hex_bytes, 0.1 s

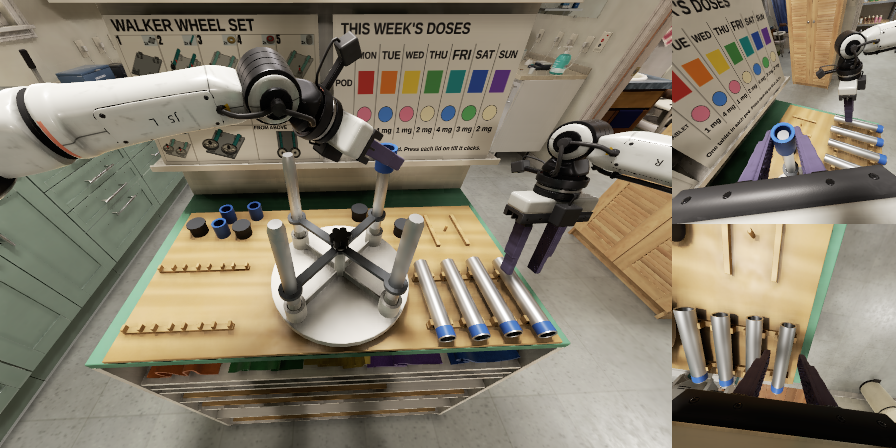R 398 419 304, 2 97 -26, 100 0 5, 50. L 100 225 419, 68 58 45, 55 0 -83, 36. Base. Head -3 44. Camera 497, 0 69 72, 100 0 0

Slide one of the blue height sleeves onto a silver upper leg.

8008008008008008009B6764801871800800800FEE800800800800800
